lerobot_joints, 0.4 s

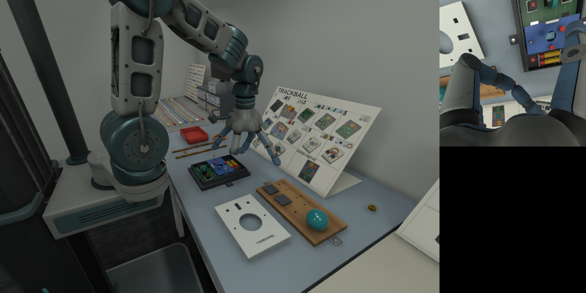R joints 69 -81 6 122 1 52 -22, 425 -95 912, 1 0 -100, 83 55 0, 2, tips 0 -10 128, 109 0 149, 0 10 128, -110 0 149. Torso joints 551. Base. Camera 122 -572 1224, 37 81 -45, 90 -43 -2
{"j1.pos": 69.2, "j2.pos": -80.8, "j3.pos": 5.8, "j4.pos": 121.9, "j5.pos": 0.5, "j6.pos": 52.1, "j7.pos": -22.4, "grip.pos": 1, "thumb_x.pos": 0.0, "thumb_y.pos": -10.1, "thumb_z.pos": 128.0, "index_x.pos": 109.4, "index_y.pos": 0.0, "index_z.pos": 149.3, "middle_x.pos": 0.0, "middle_y.pos": 10.4, "middle_z.pos": 127.6, "ring_x.pos": -109.7, "ring_y.pos": 0.0, "ring_z.pos": 149.3, "t1.pos": 551.1, "forward.pos": 0.0, "left.pos": 0.0, "turn_left.pos": 0.0}

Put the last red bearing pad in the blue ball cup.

{"j1.pos": 65.3, "j2.pos": -90.5, "j3.pos": 2.2, "j4.pos": 131.9, "j5.pos": -0.4, "j6.pos": 45.9, "j7.pos": -5.4, "grip.pos": 0, "thumb_x.pos": 0.0, "thumb_y.pos": -8.7, "thumb_z.pos": 126.1, "index_x.pos": 109.4, "index_y.pos": 0.0, "index_z.pos": 149.3, "middle_x.pos": 0.0, "middle_y.pos": 8.1, "middle_z.pos": 125.5, "ring_x.pos": -109.4, "ring_y.pos": 0.0, "ring_z.pos": 149.5, "t1.pos": 551.0, "forward.pos": 0.2, "left.pos": 0.0, "turn_left.pos": 0.0}
